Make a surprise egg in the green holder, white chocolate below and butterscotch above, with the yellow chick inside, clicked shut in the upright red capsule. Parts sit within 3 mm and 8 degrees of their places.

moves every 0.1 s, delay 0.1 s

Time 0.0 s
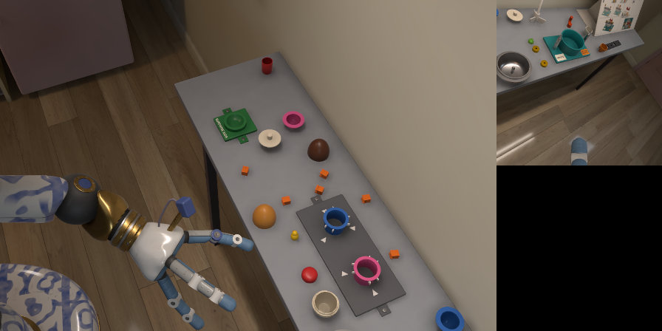C554 R492696335584539462459498409142t500418647i571541647m429541647e372637330

hold
R502500501
R507501504498498501500
R517504510495494502500
R529509516492490504500
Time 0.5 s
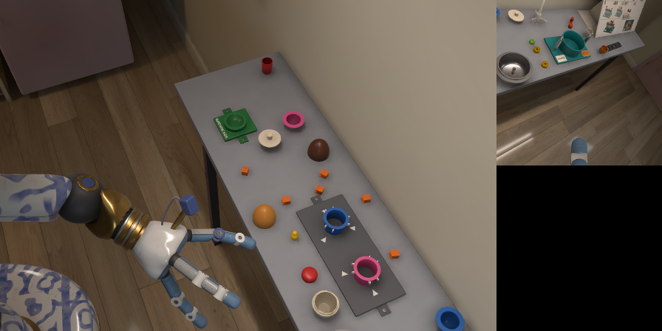C554 R494696337584539463461496408142t500418647i571541647m429541647e374637330

R540514523489486505500
R547522528487483507500
R551531532487480508500
R554540533488478509500e565509506
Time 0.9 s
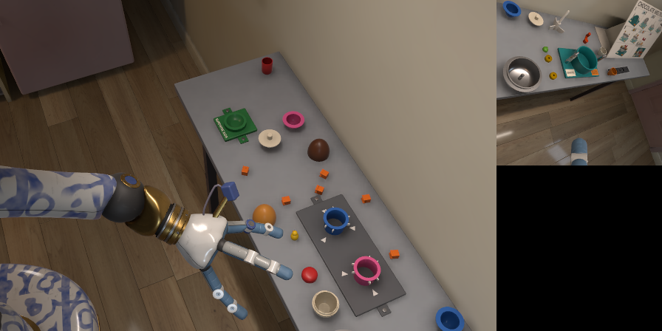C554 R511704347587542473481478404142t500418647i571541647m429541647e391635334

R552548532489477509500e568515500
R548553529490477509500e567521494
R541555526492477509500e562525491
R534553521495479508500e555527488
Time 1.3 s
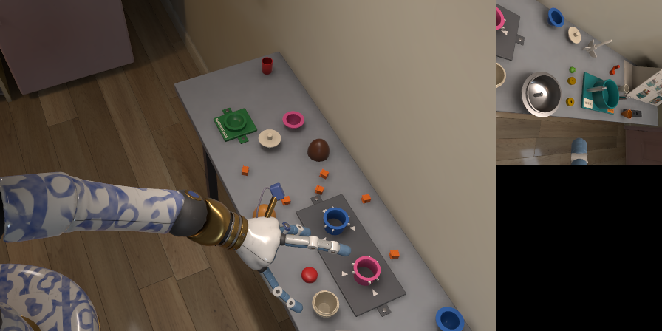C554 R532724360586551493515462409142t500418647i571541647m429541647e418641335

R526548516497482507500e546527486
R519540512498486505500e536525486
R513530508498489503500e527520488
R508518505499493502500e516512492
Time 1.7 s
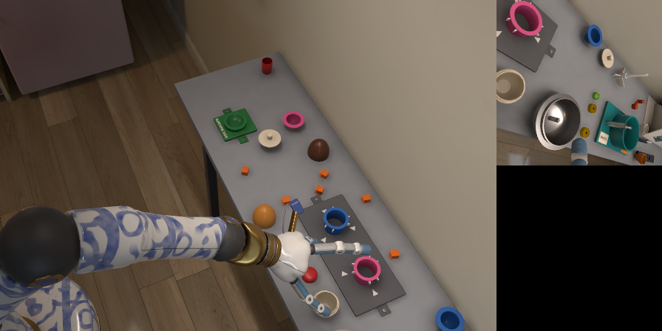C554 R543744366580559509539460417142t500418647i571541647m429541647e438652330

R503507502
hold
R500500500
hold
